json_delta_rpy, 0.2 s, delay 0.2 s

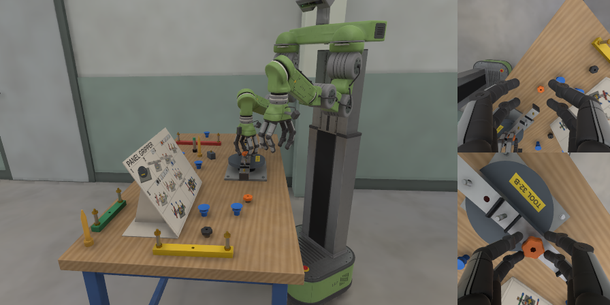R 462 13 120, 0 -1 -100, -22 98 0, 33, tips 18 -25 146, 18 25 147, -18 25 146, -18 -25 146. L 537 338 260, 0 0 -100, 100 7 0, 46, tips 18 31 146, 18 -31 146, -18 -31 146, -18 31 146. Base. Camera 1126 1099 572, -44 -84 -33, -88 47 -2

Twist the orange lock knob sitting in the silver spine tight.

{"right": {"position": {"x": -0.2, "y": -0.6, "z": -0.2}, "rotation": {"roll": 0.0, "pitch": 0.1, "yaw": 25.0}, "grip": 0.26}}
